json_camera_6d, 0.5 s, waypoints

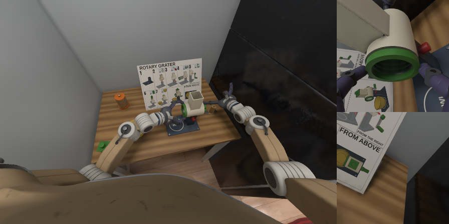R 297 -124 710, -25 -58 77, 84 -53 -13, 126, tips 0 -101 126, 0 101 129. L 79 -6 621, 77 -23 60, 15 97 18, 72, tips 0 44 146, 0 -44 147. Base. Camera 660, 0 -58 -82
{"right": {"position": [0.297, -0.124, 0.710], "rotation": [-0.484, -0.614, -0.624, 0.838, -0.531, -0.127], "gripper": 0.126, "thumb": [0.000, -0.101, 0.126], "index": [0.000, 0.101, 0.129]}, "left": {"position": [0.079, -0.006, 0.621], "rotation": [0.625, 0.045, -0.780, 0.150, 0.973, 0.175], "gripper": 0.072, "thumb": [0.000, 0.044, 0.146], "index": [0.000, -0.044, 0.147]}, "base": [0.000, 0.000, 0.000]}

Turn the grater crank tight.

{"right": {"position": [0.321, -0.016, 0.655], "rotation": [-0.487, -0.612, -0.623, 0.836, -0.533, -0.130], "gripper": 0.126, "thumb": [0.000, -0.101, 0.126], "index": [0.000, 0.102, 0.129]}, "left": {"position": [0.079, -0.006, 0.621], "rotation": [0.624, 0.044, -0.780, 0.151, 0.973, 0.176], "gripper": 0.057, "thumb": [0.000, 0.028, 0.144], "index": [0.000, -0.022, 0.144]}, "base": [0.000, 0.000, 0.000]}
